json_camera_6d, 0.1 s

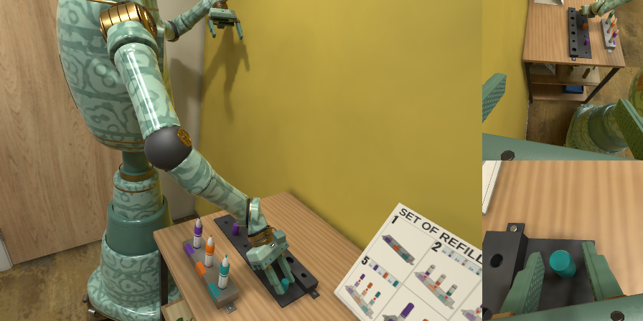R 114 322 710, 45 89 -5, -66 29 -69, 40. L -56 -526 1136, 25 92 -29, -91 12 -40, 110. Base. Camera 636, 12 -88 -46
{"right": {"position": [0.114, 0.322, 0.710], "rotation": [0.605, -0.342, -0.719, -0.659, 0.292, -0.693], "gripper": 0.040}, "left": {"position": [-0.056, -0.526, 1.136], "rotation": [0.332, -0.366, -0.870, -0.911, 0.117, -0.397], "gripper": 0.110}, "base": [0.000, 0.000, 0.000]}

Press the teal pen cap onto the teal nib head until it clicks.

{"right": {"position": [0.113, 0.329, 0.714], "rotation": [0.604, -0.342, -0.720, -0.659, 0.293, -0.693], "gripper": 0.040}, "left": {"position": [-0.056, -0.526, 1.136], "rotation": [0.332, -0.366, -0.870, -0.911, 0.117, -0.396], "gripper": 0.110}, "base": [0.000, 0.000, 0.000]}
